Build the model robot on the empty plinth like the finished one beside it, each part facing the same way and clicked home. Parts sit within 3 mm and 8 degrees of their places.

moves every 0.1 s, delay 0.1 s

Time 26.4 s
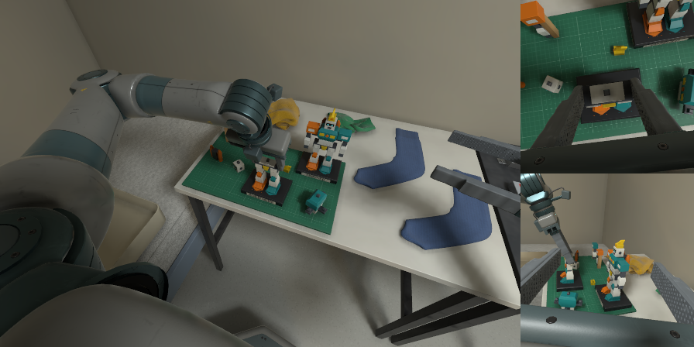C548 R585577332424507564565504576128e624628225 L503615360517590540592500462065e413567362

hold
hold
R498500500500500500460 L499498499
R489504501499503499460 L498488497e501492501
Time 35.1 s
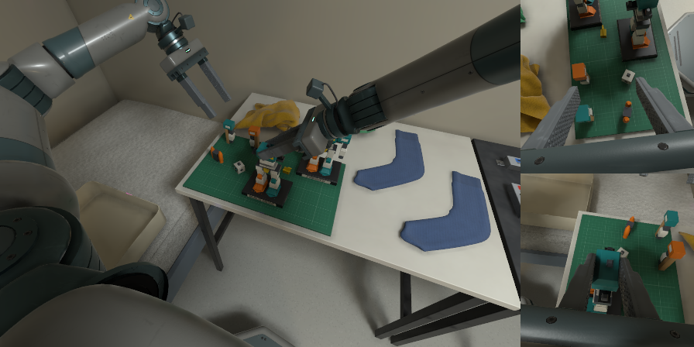C549 R500603359431566528538500593032e584499291 L469595396553582479463500407079e381557345

R500517498
R500518498
R499522498
hold
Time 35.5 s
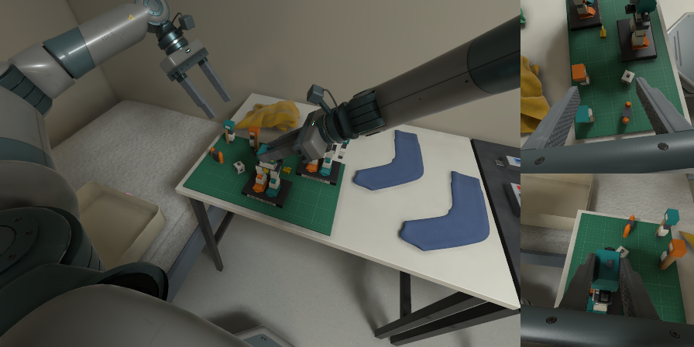C548 R500605360430565529538499593033e586503293 L469595397553582479463501407079e381557346

hold
hold
hold
hold
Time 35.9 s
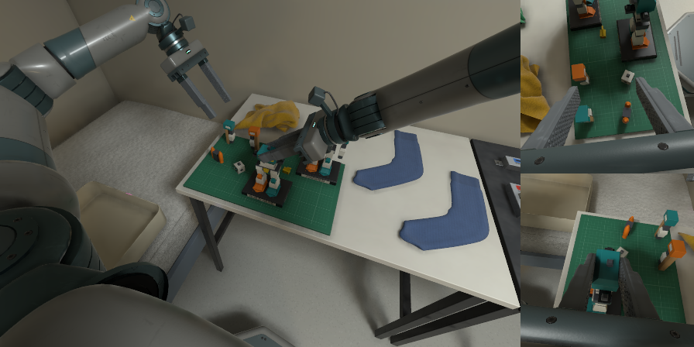C548 R500605361429564530538499593032e587504293 L469595397553582479463500407079e381557347

R499509498
R499500498
R499497498
hold
hold
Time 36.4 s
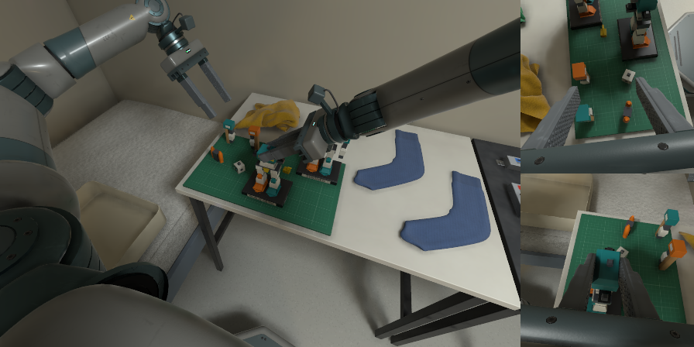C549 R500604359430565529538499593032e586501291 L469595396553582479463500407079e381557345

hold
hold
R500498498499500499514
hold
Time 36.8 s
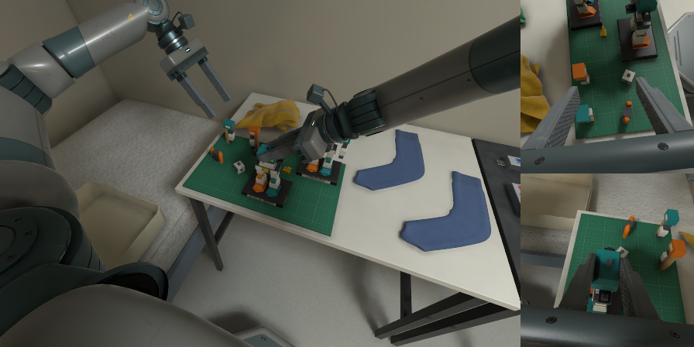C549 R500604359430565529538499593038e585501291 L469595396553582479463500407079e381557345

R501499498
R501500498
R502499498 L500500500500500500471
R505491496 L500503506499500499500
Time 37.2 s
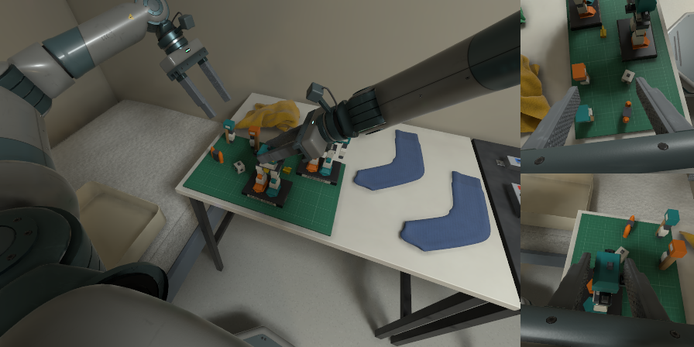C548 R500604359430566529538500593046e584500291 L469595396553582479463500407079e381557345

R510481493 L499508513499500498500
R518472483 L498516523497500493500
R525468472 L497522530496500489500
R529472460e530474467 L497526533495499486500
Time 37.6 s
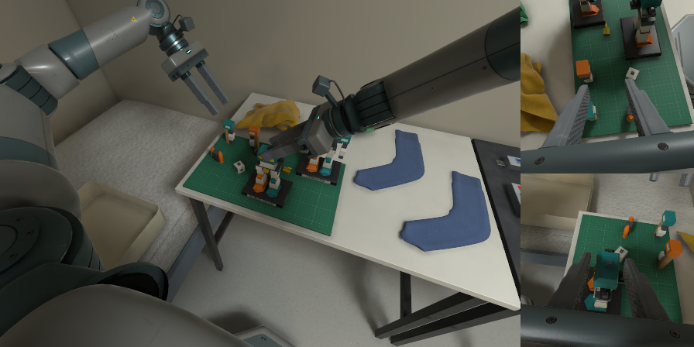C549 R504598356431566529538500593046e587492285 L468599402557579477463500407050e384560347

R530480451 L498527530495499486500
R529489445 L499524523496499490500
R528494443 L501519515498499494500
R527499442 L501510507
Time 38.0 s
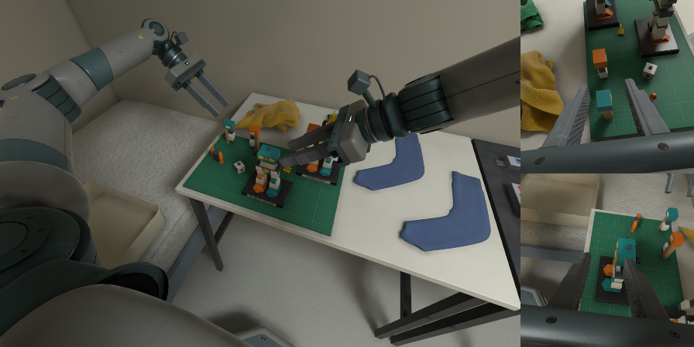C549 R514591340431566529538499592046e603487271 L467608412569568473464499407050e391566351

R527502443
R525505445499500500500
R523507450
R519507460 L500499499500500500500
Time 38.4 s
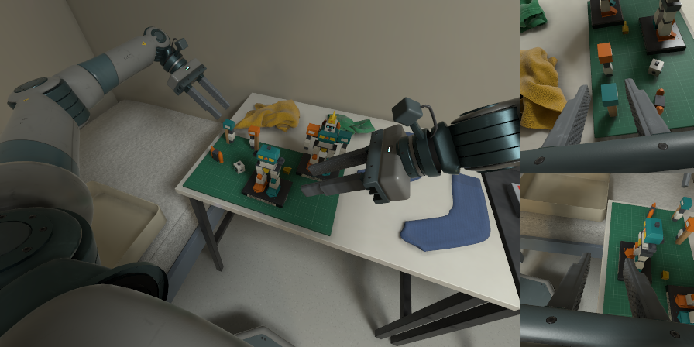C548 R523592321431566529539499592046e618489259 L467610414570567473464500407050e391566351

R514505471
R508503483
hold
hold
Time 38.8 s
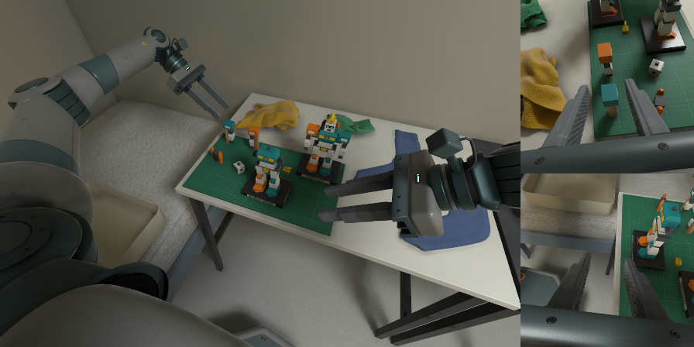C548 R528594312430566529538500592046e623490254 L467610414570567473464500407050e391567352

L501499498
hold
L502500498
L506509496
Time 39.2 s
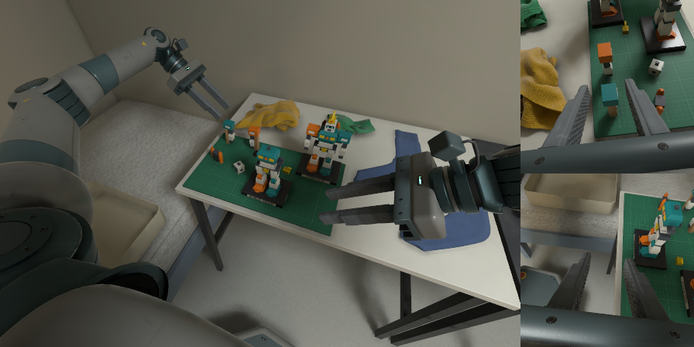C548 R528594311431566529538500592046e623490254 L467610414570567473464500407050e391567351

L512519493501501499500
L515525492
L515524492
L510516495
